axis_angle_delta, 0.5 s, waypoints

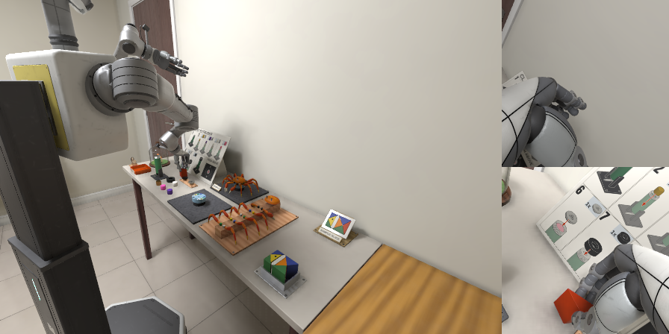R 643 220 51, 0 0 -100, 99 12 0, 16, tips 16 35 134, 25 67 135, 7 67 135, -11 43 68. L 573 73 633, 46 -84 -29, -79 -53 31, 104, tips 9 10 133, 25 -112 135, 6 -113 135, -11 -113 131. Base. Camera -318 -827 570, 81 47 -35, 51 -86 2

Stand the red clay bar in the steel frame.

right position: -1.4 -2.9 7.4; rotation: 0.02 -0.05 -1.00 3.8; gripper: 0.1; thumb: 0.1 0.9 -0.3; index: -0.1 -0.6 -0.2; middle: -0.1 -0.6 -0.2; ring: 0.0 0.1 -0.6
left position: 0.0 0.0 0.0; rotation: 0.98 0.17 0.10 0.1; thumb: 0.0 0.0 0.0
base: 0.0 0.0 0.0
